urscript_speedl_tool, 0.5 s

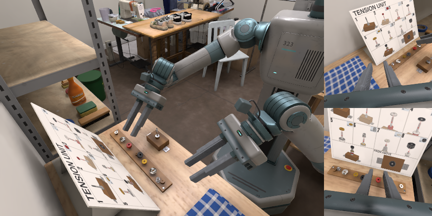R -139 499 492, -50 66 -56, -74 0 67, 33. L 62 438 283, -77 61 -15, -19 0 98, 37. Base. Camera 600, -3 63 78, 100 4 0

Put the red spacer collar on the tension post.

speedl(in_tool([-0.065, 0.003, 0.063, 0.00, 0.00, 0.01]), a=5) # right
rq_move(188) # right
speedl(in_tool([0.000, 0.000, 0.000, 0.00, 0.00, 0.00]), a=5) # left
rq_move(182) # left
set_base([0.000, 0.000, 0.000])
